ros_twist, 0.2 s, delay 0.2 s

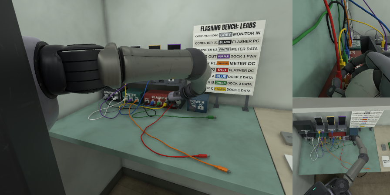R 481 -492 26, 59 -8 -80, 40 89 21, 0, tips 19 31 90, 16 47 92, 5 37 53, -8 37 47. Base. Camera -313 -234 362, 94 -14 -33, -16 -99 -5

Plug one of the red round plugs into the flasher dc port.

twist: {linear: {x: -0.008, y: 0.014, z: -0.001}, angular: {x: 0.00, y: 0.00, z: 0.00}}
gripper: {position: 0.000}
thumb: {thumb_x: -0.001, thumb_y: -0.011, thumb_z: 0.011}
index: {index_x: -0.002, index_y: 0.010, index_z: 0.011}
middle: {middle_x: 0.000, middle_y: 0.000, middle_z: 0.000}
ring: {ring_x: 0.000, ring_y: 0.000, ring_z: 0.000}
cmd_vel: {linear: {x: 0.002, y: -0.001}, angular: {z: 0.00}}
